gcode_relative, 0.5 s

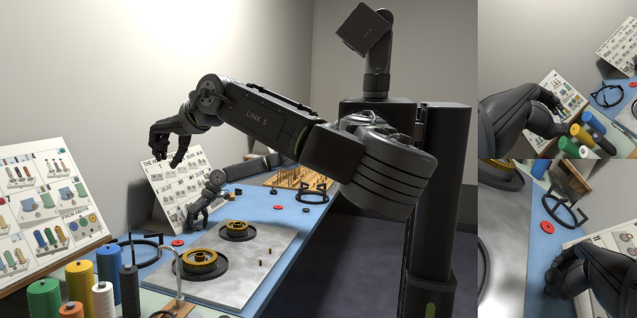R 646 -136 13, 0 0 -100, 64 77 0, 28, tips 13 17 105, 20 57 106, 5 58 106, -8 34 56, -18 32 50. L 439 381 399, 34 -9 -94, -91 24 -35, 22, tips 13 -22 104, 20 -56 105, 5 -56 105, -8 -34 55, -18 -33 50. Base. Camera 50 998 555, 35 -91 -21, -94 -35 0

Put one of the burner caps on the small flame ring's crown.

T1 G91 G1 X0.6 Y0.2 Z15.7 A0.0 B0.0 C0.0 S12.2
T1 M100 (thumb) 1.6 14.0 -2.9
T1 M100 (index) -0.8 -1.4 -1.3
T1 M100 (middle) 0.0 -2.2 -1.5
T1 M100 (ring) 0.0 -0.8 -3.0
T1 M100 (little) 1.1 0.1 -2.5
T2 G91 G1 X0.0 Y0.0 Z0.0 A0.0 B0.0 C0.0 S21.4
